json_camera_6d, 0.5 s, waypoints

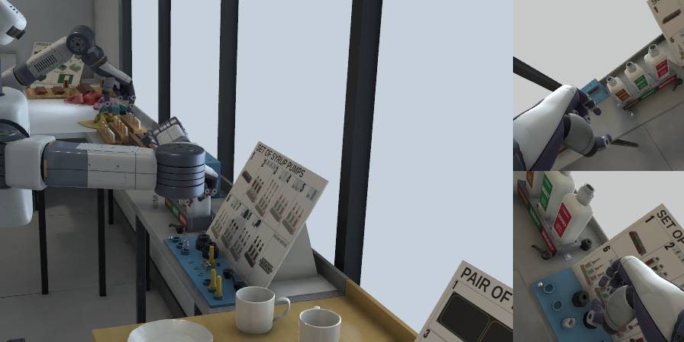R -155 85 1772, -3 97 25, 63 -17 76, 11, tips 17 28 106, 17 66 108, 7 43 74, -9 41 65, -21 39 59. L -402 -184 2042, -4 97 25, -93 6 -36, 23, tips 15 -21 124, 15 -73 126, 6 -43 74, -10 -40 66, -22 -39 59. Base. Camera 659, 4 -97 -25
{"right": {"position": [-0.155, 0.085, 1.772], "rotation": [-0.775, -0.182, 0.605, 0.631, -0.173, 0.756], "gripper": 0.011, "thumb": [0.017, 0.028, 0.106], "index": [0.017, 0.066, 0.108], "middle": [0.007, 0.043, 0.074], "ring": [-0.009, 0.041, 0.065], "little": [-0.021, 0.039, 0.059]}, "left": {"position": [-0.402, -0.184, 2.042], "rotation": [0.366, 0.243, -0.898, -0.930, 0.059, -0.363], "gripper": 0.023, "thumb": [0.015, -0.021, 0.124], "index": [0.015, -0.073, 0.126], "middle": [0.006, -0.043, 0.074], "ring": [-0.010, -0.040, 0.066], "little": [-0.022, -0.039, 0.059]}, "base": [0.000, 0.000, 0.000]}

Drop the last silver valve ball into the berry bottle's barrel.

{"right": {"position": [-0.229, 0.154, 1.849], "rotation": [-0.946, -0.115, 0.304, 0.322, -0.227, 0.919], "gripper": 0.011, "thumb": [0.018, 0.028, 0.106], "index": [0.017, 0.066, 0.108], "middle": [0.007, 0.044, 0.074], "ring": [-0.009, 0.041, 0.065], "little": [-0.021, 0.039, 0.059]}, "left": {"position": [-0.402, -0.185, 2.042], "rotation": [0.366, 0.243, -0.898, -0.930, 0.059, -0.363], "gripper": 0.023, "thumb": [0.015, -0.021, 0.124], "index": [0.015, -0.074, 0.125], "middle": [0.006, -0.044, 0.074], "ring": [-0.010, -0.040, 0.066], "little": [-0.021, -0.039, 0.059]}, "base": [0.000, 0.000, 0.000]}
